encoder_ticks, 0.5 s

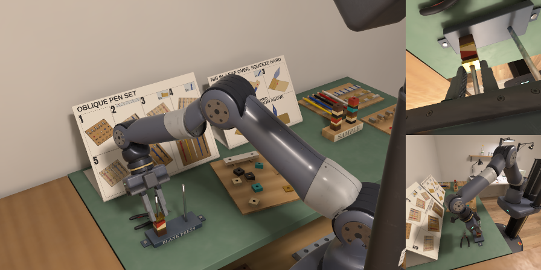R joints -20 63 50 14 96 25, 515 217 84, -53 6 -84, -12 -99 1, 25. Torso joints 531. Base. Camera -283 668 876, 68 -52 -52, -63 -78 -4
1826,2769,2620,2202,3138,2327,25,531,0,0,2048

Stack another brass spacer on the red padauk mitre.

1826,2772,2626,2203,3123,2323,36,531,0,0,2048
